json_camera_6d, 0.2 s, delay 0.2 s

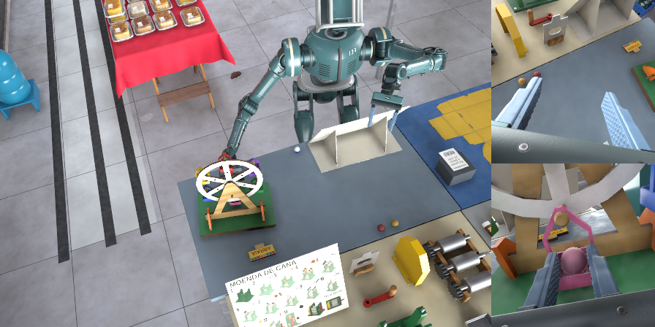R -53 135 1863, 12 82 -56, -99 15 0, 30. L 513 -143 1575, -23 96 15, -92 -26 30, 68. Base. Camera 1631, -9 -60 -79
{"right": {"position": [-0.053, 0.135, 1.863], "rotation": [-0.080, -0.550, -0.831, -0.989, 0.145, 0.000], "gripper": 0.030}, "left": {"position": [0.513, -0.143, 1.575], "rotation": [-0.330, 0.066, -0.942, -0.916, -0.265, 0.303], "gripper": 0.068}, "base": [0.000, 0.000, 0.000]}

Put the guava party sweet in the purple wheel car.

{"right": {"position": [-0.053, 0.135, 1.863], "rotation": [-0.080, -0.550, -0.831, -0.989, 0.145, 0.000], "gripper": 0.045}, "left": {"position": [0.513, -0.143, 1.575], "rotation": [-0.330, 0.066, -0.942, -0.916, -0.265, 0.303], "gripper": 0.068}, "base": [0.000, 0.000, 0.000]}
